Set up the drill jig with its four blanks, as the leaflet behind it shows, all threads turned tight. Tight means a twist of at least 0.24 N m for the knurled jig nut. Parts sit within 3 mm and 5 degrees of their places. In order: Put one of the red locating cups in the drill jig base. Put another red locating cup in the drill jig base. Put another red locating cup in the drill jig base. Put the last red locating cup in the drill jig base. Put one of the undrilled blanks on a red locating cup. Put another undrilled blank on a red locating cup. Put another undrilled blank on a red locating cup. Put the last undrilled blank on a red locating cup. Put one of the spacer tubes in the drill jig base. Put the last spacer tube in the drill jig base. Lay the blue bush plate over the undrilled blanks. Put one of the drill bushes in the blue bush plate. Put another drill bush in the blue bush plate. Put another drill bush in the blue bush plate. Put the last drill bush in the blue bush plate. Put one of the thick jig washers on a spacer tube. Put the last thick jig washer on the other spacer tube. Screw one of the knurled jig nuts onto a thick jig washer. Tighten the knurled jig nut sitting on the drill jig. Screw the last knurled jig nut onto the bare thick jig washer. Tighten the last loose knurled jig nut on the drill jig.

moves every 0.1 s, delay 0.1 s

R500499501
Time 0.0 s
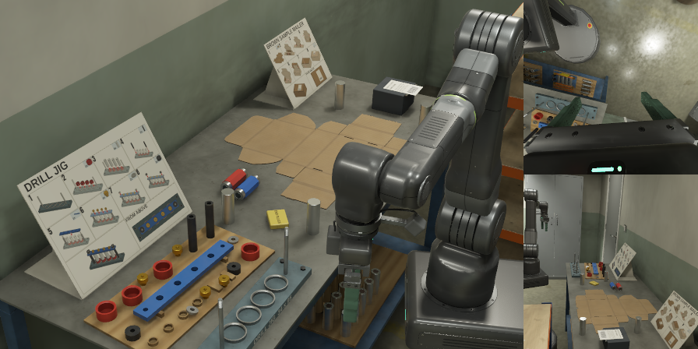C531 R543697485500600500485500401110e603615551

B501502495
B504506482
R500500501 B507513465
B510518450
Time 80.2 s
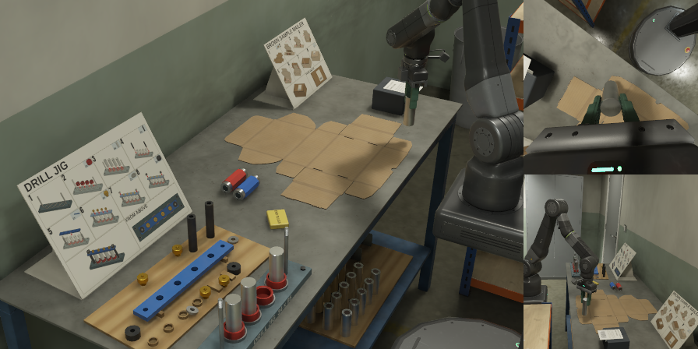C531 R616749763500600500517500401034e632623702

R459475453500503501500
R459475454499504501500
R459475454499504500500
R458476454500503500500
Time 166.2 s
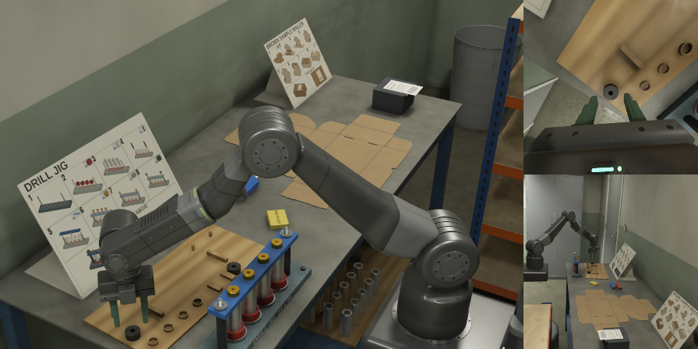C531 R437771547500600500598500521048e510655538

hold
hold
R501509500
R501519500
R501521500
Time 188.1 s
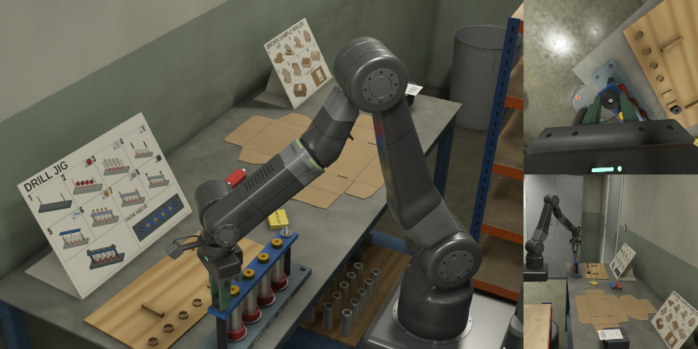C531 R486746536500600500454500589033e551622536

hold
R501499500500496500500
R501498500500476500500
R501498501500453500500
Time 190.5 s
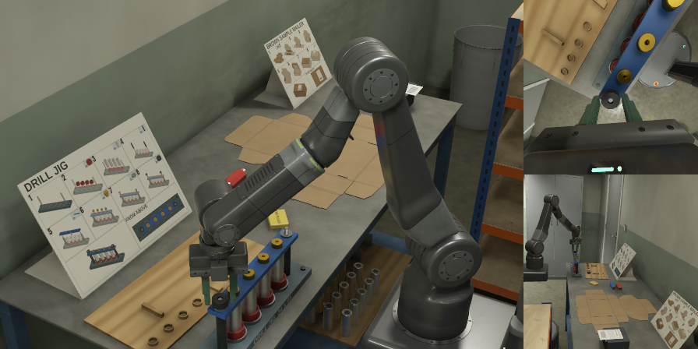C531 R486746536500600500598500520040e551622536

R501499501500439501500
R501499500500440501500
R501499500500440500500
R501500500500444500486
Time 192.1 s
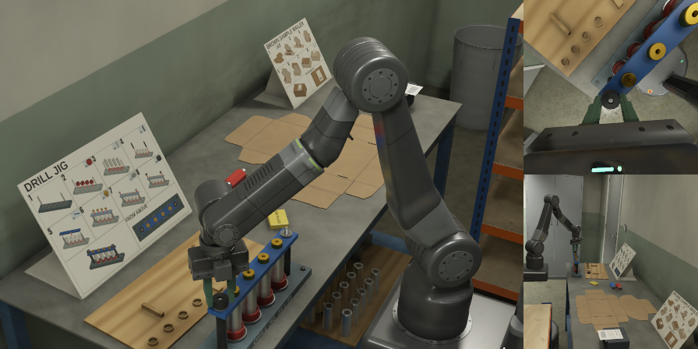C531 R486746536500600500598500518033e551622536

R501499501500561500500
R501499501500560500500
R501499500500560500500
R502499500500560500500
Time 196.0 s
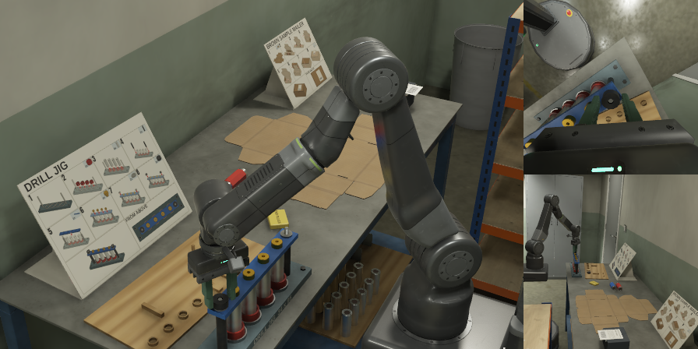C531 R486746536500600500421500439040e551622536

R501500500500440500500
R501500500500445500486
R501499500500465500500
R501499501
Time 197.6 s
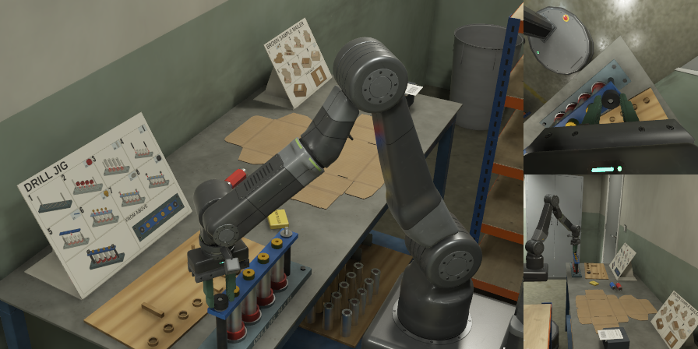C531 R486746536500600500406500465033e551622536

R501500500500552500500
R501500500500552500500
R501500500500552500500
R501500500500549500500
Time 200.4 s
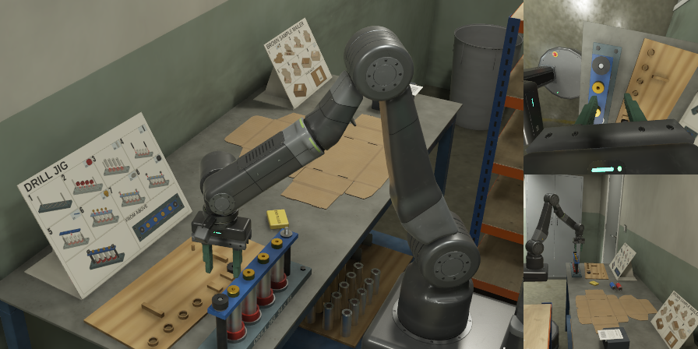C531 R486740553500600499401500517049e555620542

R503510532501450500500
R503510530500450500500
R503509529500450500500
R503509529500449500500
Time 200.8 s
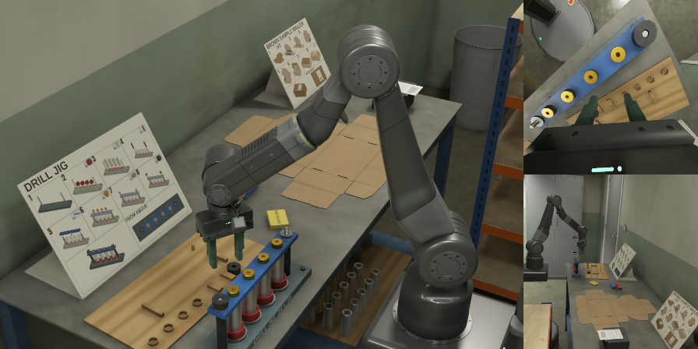C531 R487745567500600500416500446049e552622548

R503510528500449500500
R502511528500450500500
R502511528501450501500
R503512528501450501500
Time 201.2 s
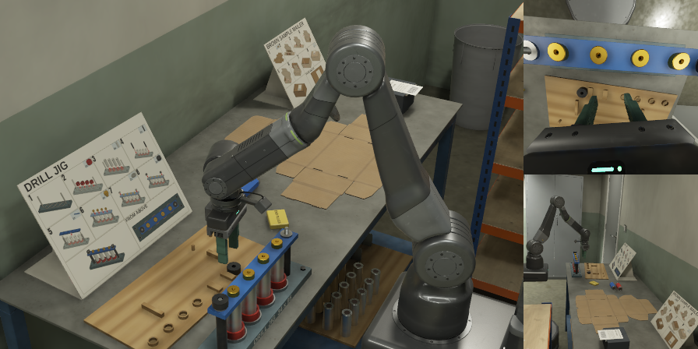C531 R488749579500600499474500403049e547624553

R503514528500450500500
R503516529500450500500
R502519531500450500500
R503523531501451501500
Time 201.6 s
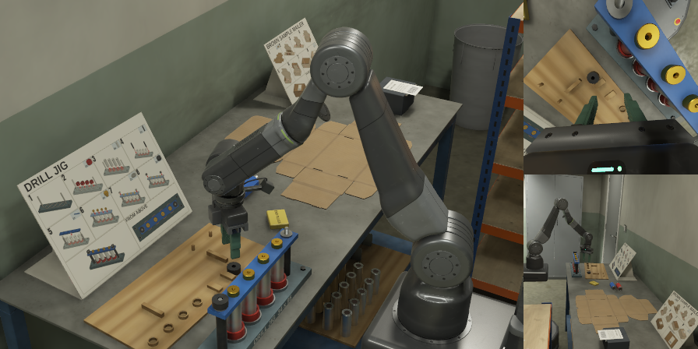C531 R488756591500600499546499411049e542627560

R503528527501456501500
R503529521500465500500
R502525512500480500500
R501518505
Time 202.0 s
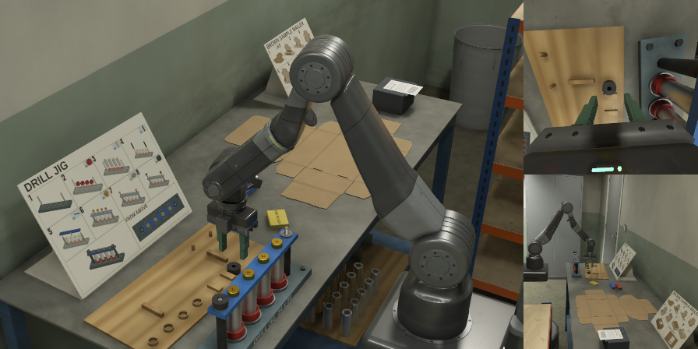C531 R489768602500600499587499450049e534634568

R501508500501498500500
R501502500
hold
hold
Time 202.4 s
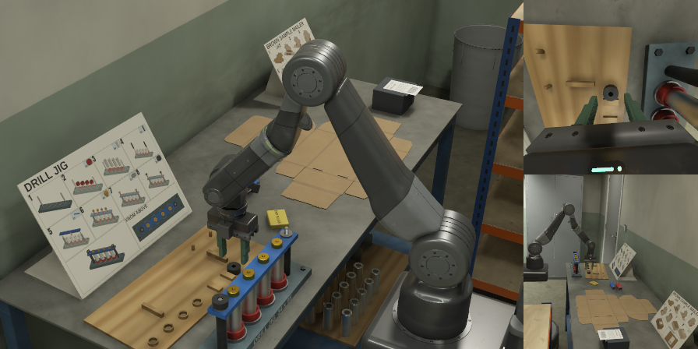C531 R489771602500600500589500454049e531637570

R501509499
R501519499
R500521500
R500516500
R501508499
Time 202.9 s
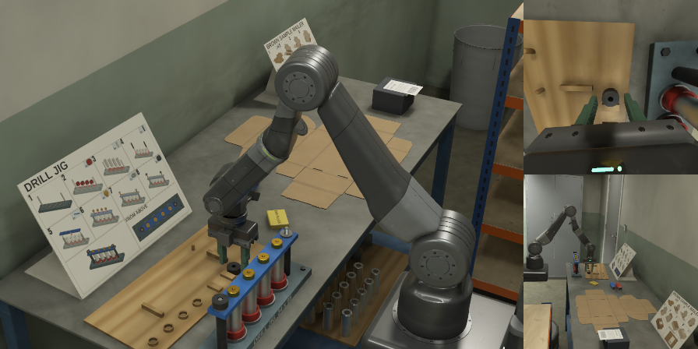C531 R489778602500600500588500453049e527641571

hold
R501499500
R501499500500501501472
hold
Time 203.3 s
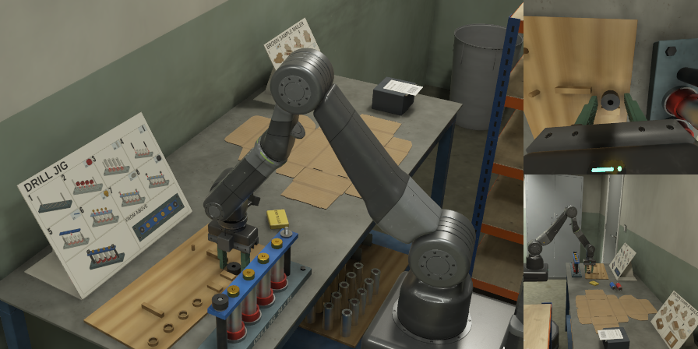C531 R489780602500600500588500453049e526642572

R501500500500500500500
R500500500
hold
hold
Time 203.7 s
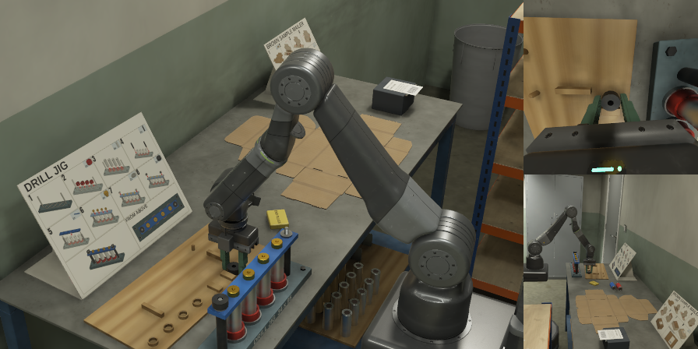C531 R489780602500600500588500453033e526642572

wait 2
R501488500
R502475499500498500500
R507459498500486500500
R512449498500472500500
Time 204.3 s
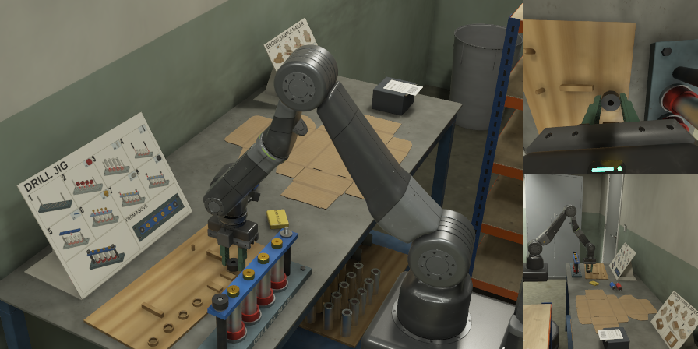C531 R489775602500600500589500454033e529639571

R519448497500460500500
R525455495500453500500
R531462494500449500500
R535466494500449500500
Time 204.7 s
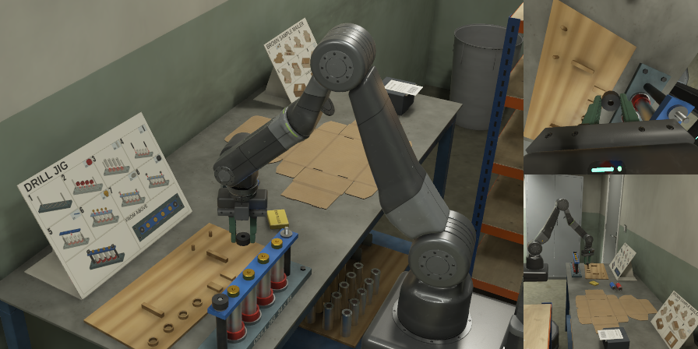C531 R496755601499600500600500506033e546626565

R539470493500452500500
R540473492500457499500
R536480493500470499500
R528488495500483500500
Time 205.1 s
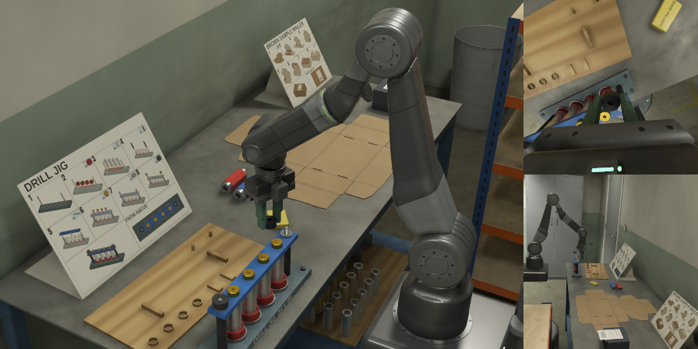C531 R512742598500600500572500569033e565618559

R516500497500493500500
R506507498
R501507499
hold
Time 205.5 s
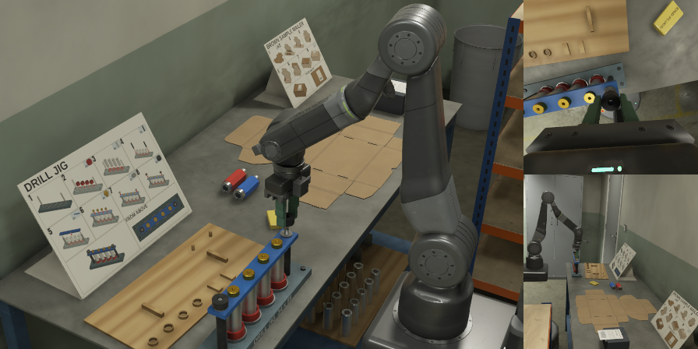C531 R520741597500600500561500579033e571616557

hold
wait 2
R500499500
R500500500
hold
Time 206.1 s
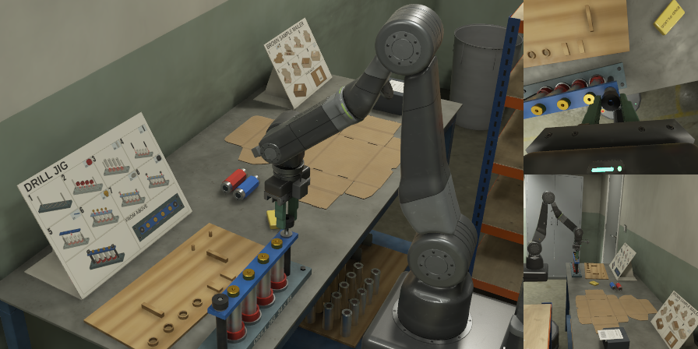C531 R520741597500600500561500579033e570616558

hold
R500499499
hold
R500500500
R501503500
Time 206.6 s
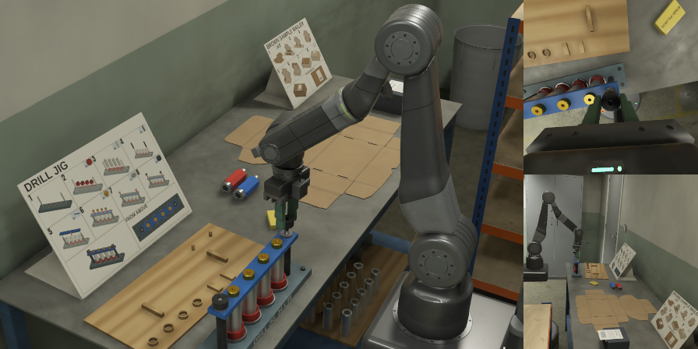C531 R520742597500600500561500579033e570616558

R501507500
R501508500
R500506500
hold
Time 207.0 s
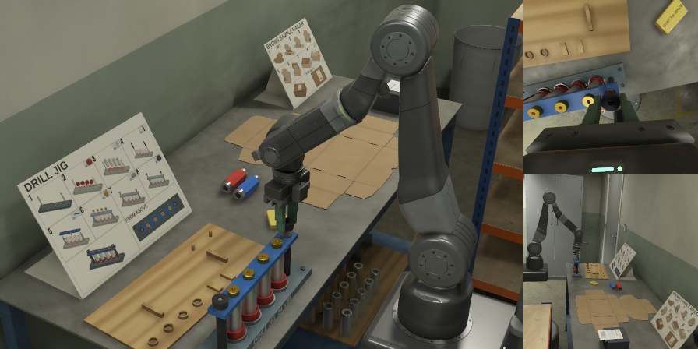C531 R520744597500600500561500579033e568616559

hold
hold
R501501499
R501503499
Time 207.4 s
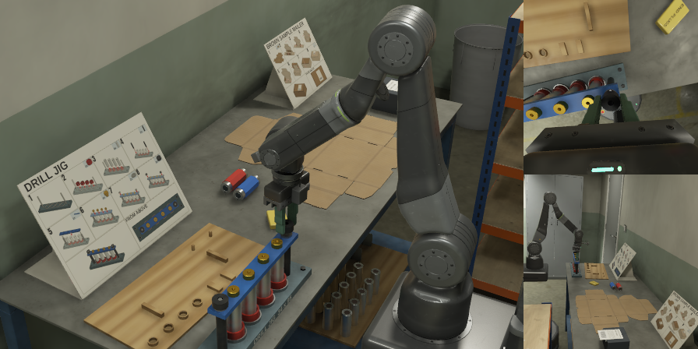C531 R520745597500600500561500579033e568617559

R500503500
R500502500500504500500
R500501500500524500500
R500501500500547500500
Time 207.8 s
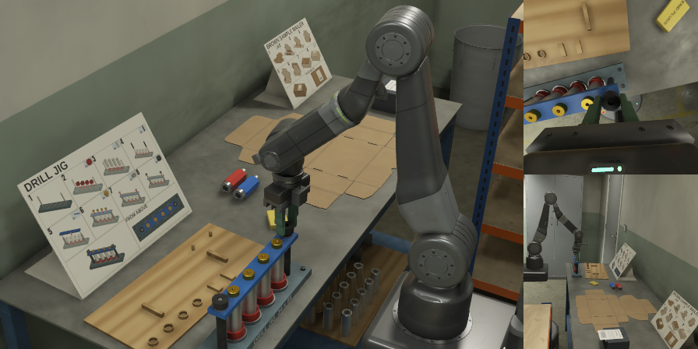C531 R520746597500600500566500575033e567617559

R500501500500558500500
R500501500500560500500
R500501500500561500500
R500501500500561500500
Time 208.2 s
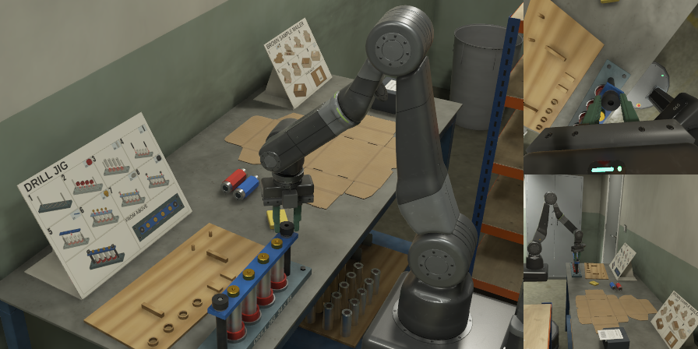C531 R520746597500600500600500503033e567617559

R500501500500561500500
R500501500500561500500
R500501500500561500500
R500501500500561500500
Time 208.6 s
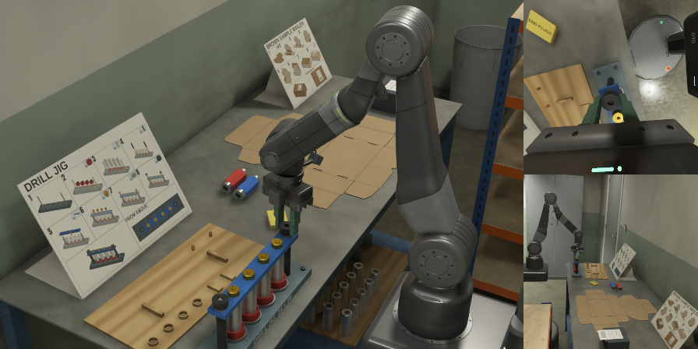C531 R520746597500600500565500424033e567617559

R500501499500561500500
R500501499500561500500
R500501499500561500500
R500501499500561500500
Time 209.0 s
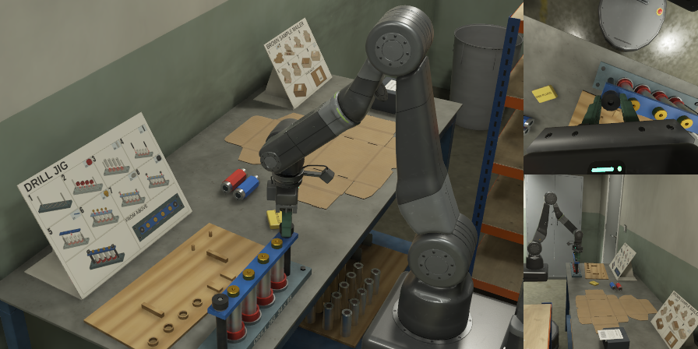C531 R520746597500600500482500402033e567617559

R500501499500561500500
R500501500500561500500
R500501500500561500500
R500501500500561500500
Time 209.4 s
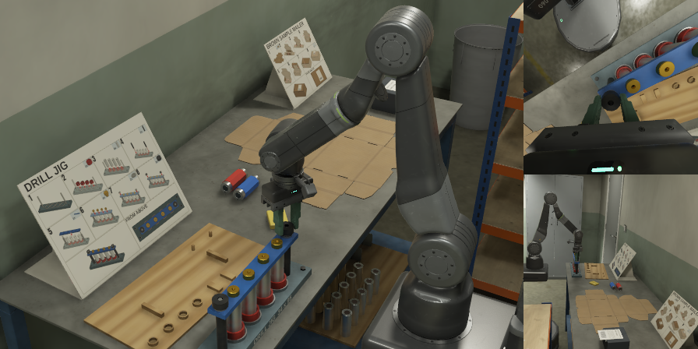C531 R520746597500600500413500451033e566617559

R500501500500561500500
R500501500500561500500
R500501500500561500500
R500501500500561500500
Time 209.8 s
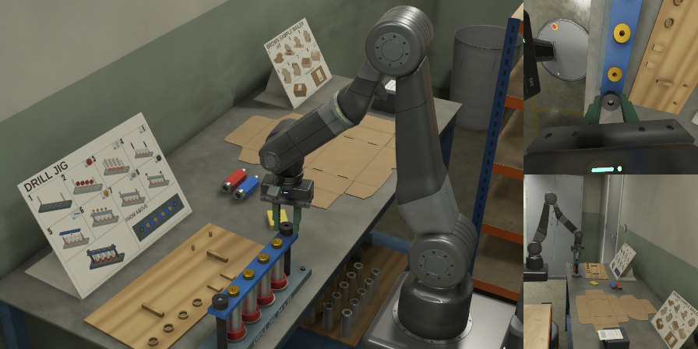C531 R520746597500600500407500537033e566617559

R500501500500561500500
R500501500500561500500
R500501500500561500500
R500501500500557500500
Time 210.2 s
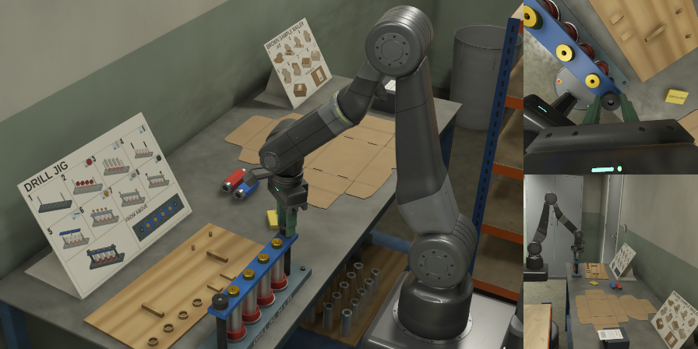C531 R520746597500600500470500595033e566617559

R500501500500537500500
hold
R500501500500503500500
hold
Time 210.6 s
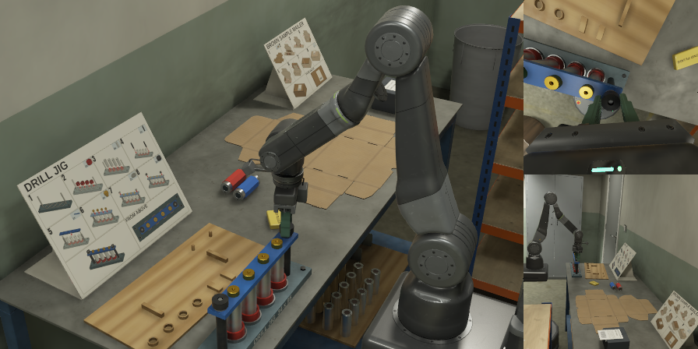C531 R520746597500600500513500599033e566617559

hold
R500501500500500500510
R500501500500500500507
hold
hold
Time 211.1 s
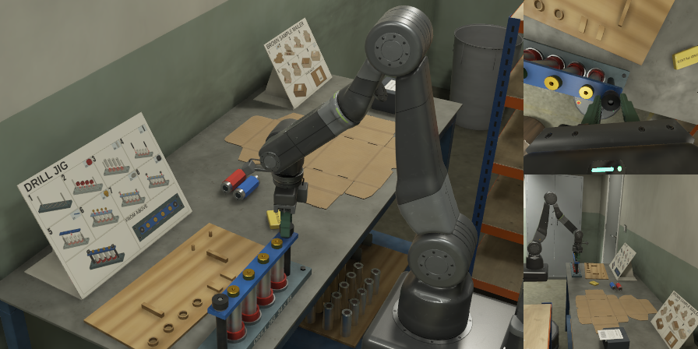C531 R520746597500600500513500599043e566617559

R501500499500496500500
R501498499500476500500
R501497500500455500500
R501498500500444500500
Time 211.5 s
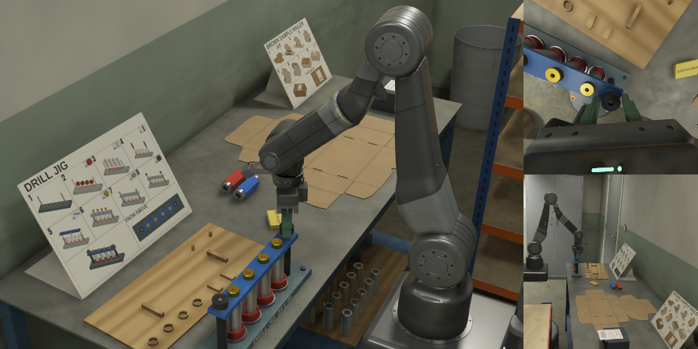C531 R520746597500600500489500599040e566617559

R501499500500442500500
R501500499500441500500
R500500500500441500500
R500500500500441500500
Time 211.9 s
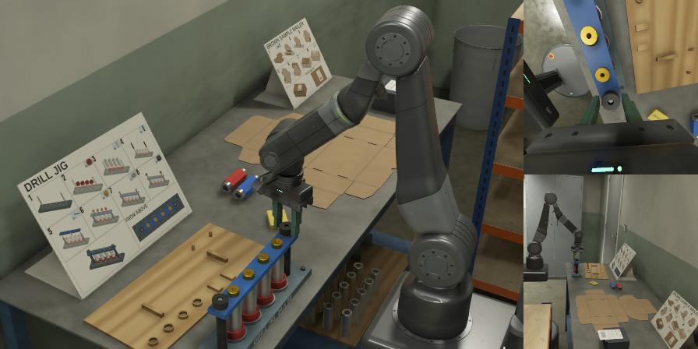C531 R520746597500600500418500557040e567617559

R500499500500441500500
R501499499500442500500
R501500499500442500500
R501500500500441500500
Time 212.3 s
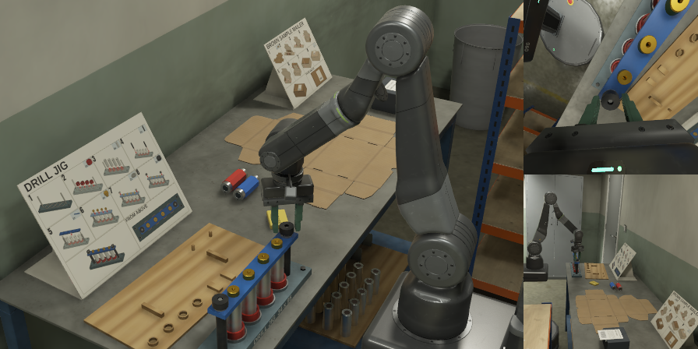C531 R520746597500600500403500475040e567617559

R500500500500441500500
R500499500500441500500
R500500500500441500500
R501500500500442500500
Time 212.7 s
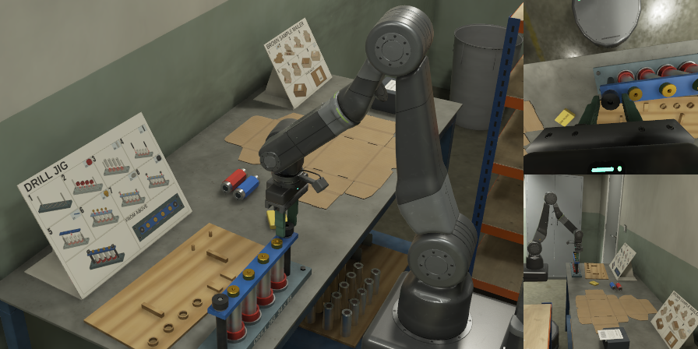C531 R520746597500600500457500410040e567617559

R501500500500442500500
R501499499500441500500
R500499499500441500500
R500500500500442500500
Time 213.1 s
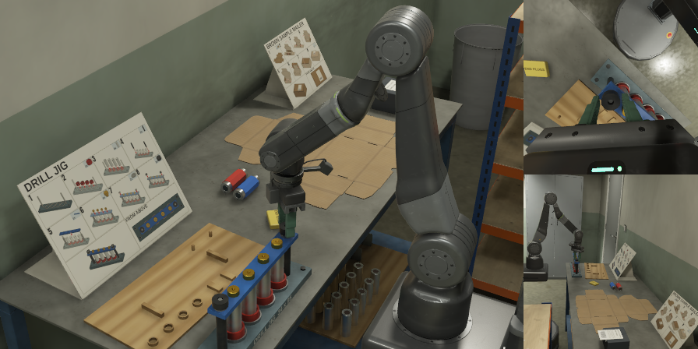C531 R520746597500600500540500408040e567617559

R500500500500442500500
R501500500500441500500
R501499499500441501500
R501499500500441501500
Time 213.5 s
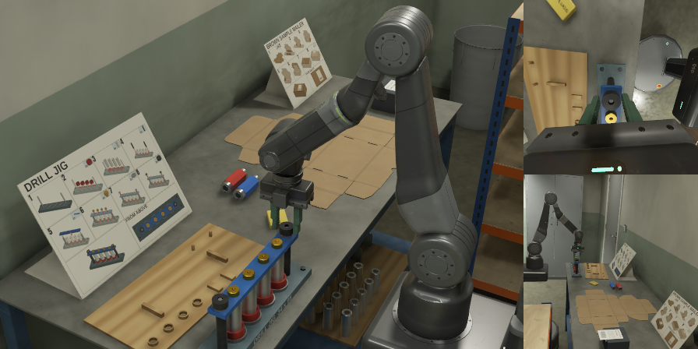C531 R520746597500600500596500471040e566617559

R501500500500441500500
R500500500500442500500
R500500499500446500486
R501499500500465500500
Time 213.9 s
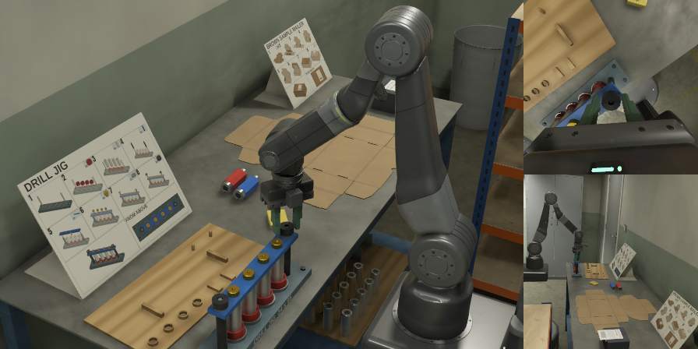C531 R520746597500600499585500553040e566617559

hold
hold
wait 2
R500500499500504501493
R500500499500524500504
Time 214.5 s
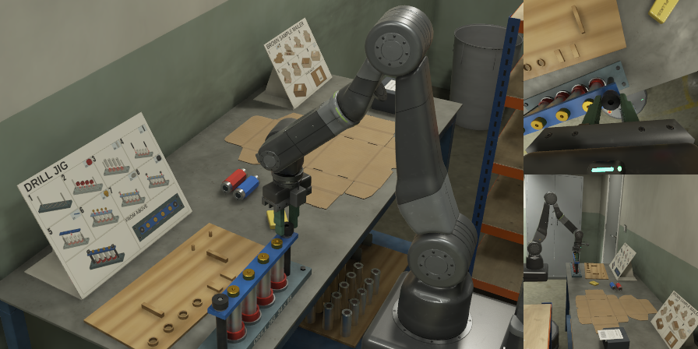C531 R520746597500600499572500569033e566617559

R500500499500546500500
R500500500500557500500
R500500500500559500500
R500500500501559500500
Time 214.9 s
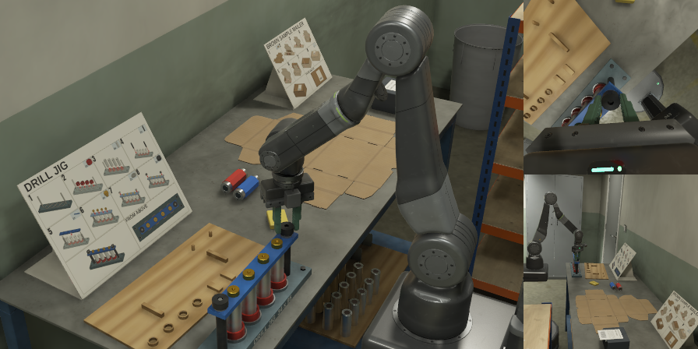C531 R520746597500600499598500521033e566617559

R500500500500559500500
R500500499500559500500
R500500499500559500500
R500500500500559500500
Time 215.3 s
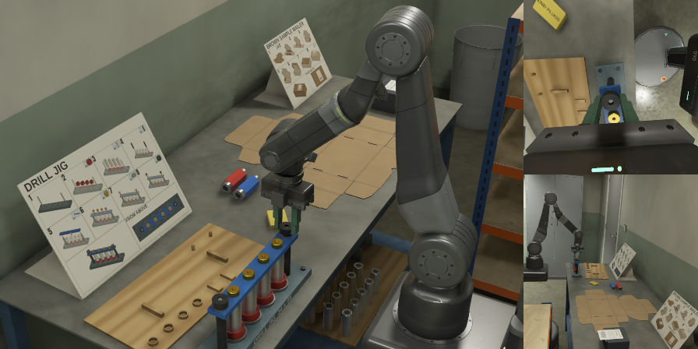C531 R520746597500600500579500439033e567617559

R500500500500560500500
R500500500500560500500
R500500500500559500500
R500500500500559500500
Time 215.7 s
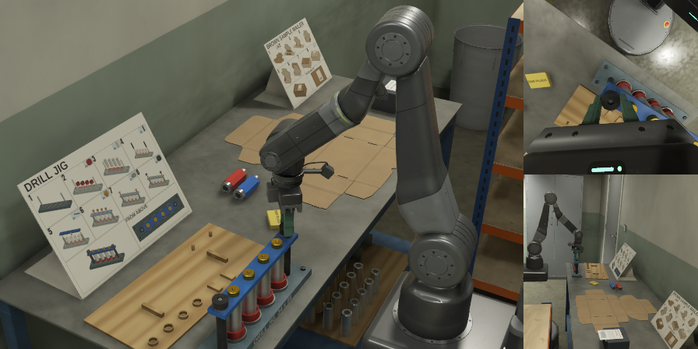C531 R520746597500600500504500400033e567617559

R500500500500559500500
R500500500500559500500
R500500500500559500500
R500500500500560500500
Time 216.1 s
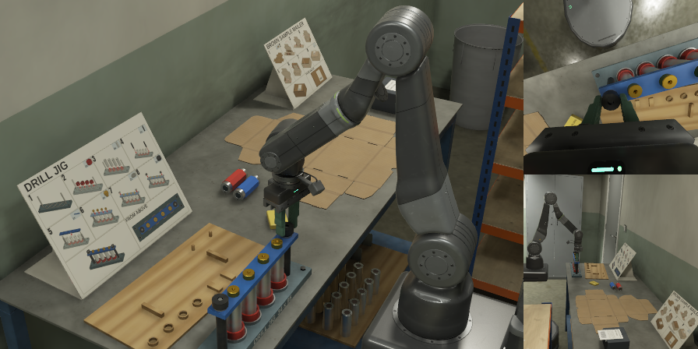C531 R520746597500600500426500433033e566617559

R500500500500560500500
R500500500500559500500
R500500500500559500500
R500500500500559500500
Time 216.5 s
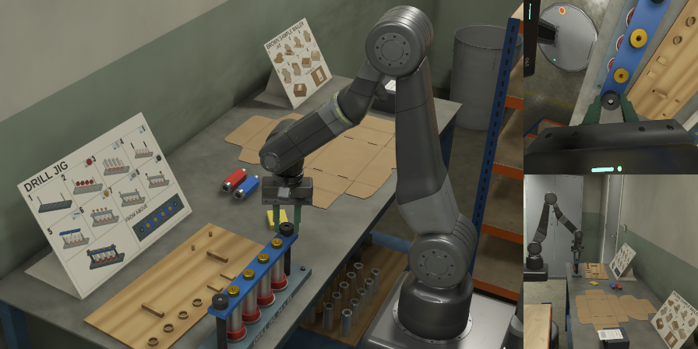C531 R520746597500600500401500513033e566617559

R500500500500559500500
R500500500500559500500
R500500500500560500500
R500500500500560500500
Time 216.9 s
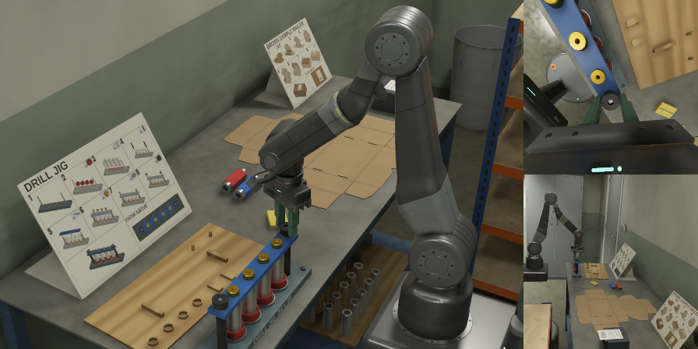C531 R520746597500600500446500584033e566617559

R500500500500555500500
R500500500500535500500
hold
R500500500500502500500
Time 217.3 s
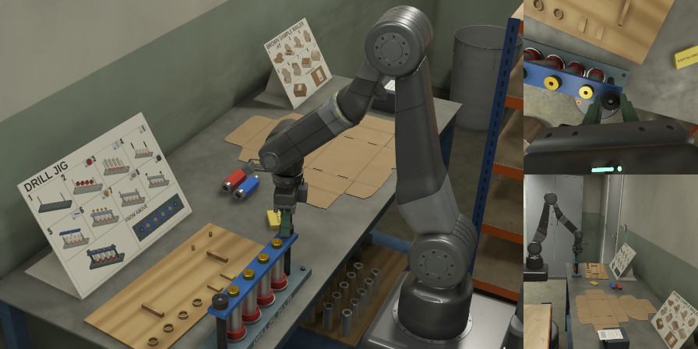C531 R520746597500600500516500599033e566617559

hold
R500500500500500500510
R500500500500500500507
hold
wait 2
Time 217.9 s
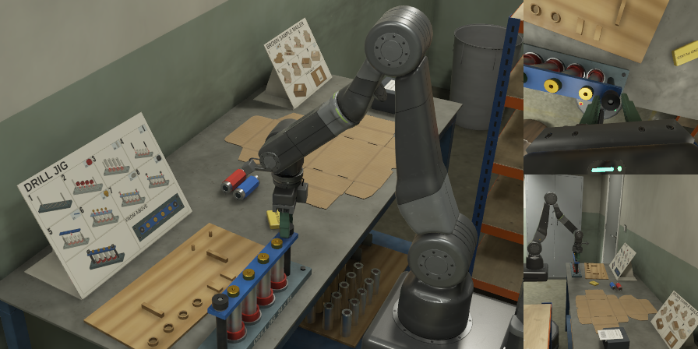C531 R520746597500600500518500598042e566617559

hold
R501499499500496500500
R501499499500475500500
R501499499500453500500
